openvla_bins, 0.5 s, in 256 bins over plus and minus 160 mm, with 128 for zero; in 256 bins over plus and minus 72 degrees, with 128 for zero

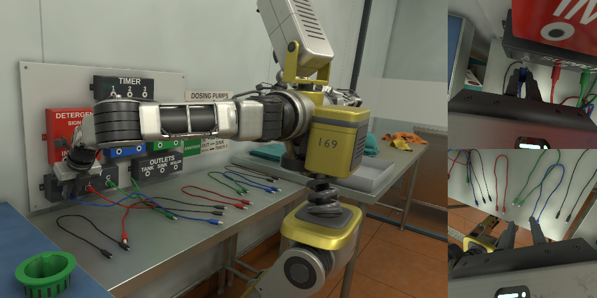R 172 -106 1266, -37 93 1, 13 4 99, 30. L -446 131 897, -44 74 50, 64 -13 76, 15. Base. Camera 460, 8 -97 -24

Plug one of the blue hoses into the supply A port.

128 128 128 128 128 128 69 113 123 140 128 128 128 0 127 128 128
